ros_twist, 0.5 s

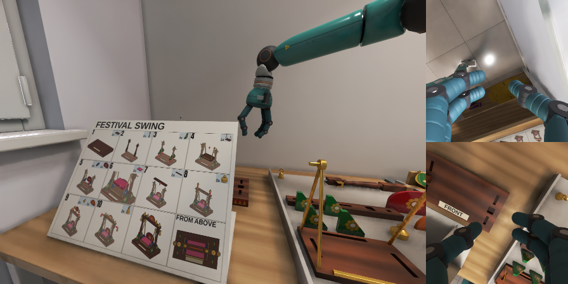R 422 -524 218, 15 6 -99, -51 -85 -13, 37, tips 0 -28 146, 12 27 147, -12 27 147. L 360 409 323, 0 0 -100, 100 0 0, 29, tips 0 23 145, 12 -23 147, -12 -23 147. Base. Head -46 11. Camera 173 -67 284, 68 -70 -20, -72 -70 0

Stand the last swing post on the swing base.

right_twist: {linear: {x: -0.177, y: -0.145, z: -0.064}, angular: {x: 0.12, y: 0.13, z: -0.99}}
right_gripper: {position: 0.038}
right_thumb: {thumb_x: 0.000, thumb_y: 0.000, thumb_z: 0.000}
right_index: {index_x: 0.000, index_y: 0.000, index_z: 0.000}
right_middle: {middle_x: 0.000, middle_y: 0.000, middle_z: 0.000}
left_twist: {linear: {x: 0.000, y: 0.000, z: 0.000}, angular: {x: 0.00, y: 0.00, z: 0.00}}
left_gripper: {position: 0.029}
left_thumb: {thumb_x: 0.000, thumb_y: 0.000, thumb_z: 0.000}
left_index: {index_x: 0.000, index_y: 0.000, index_z: 0.000}
left_middle: {middle_x: 0.000, middle_y: 0.000, middle_z: 0.000}
cmd_vel: {linear: {x: 0.000, y: 0.000}, angular: {z: 0.000}}
head: {pan: 0.00, tilt: 0.00}
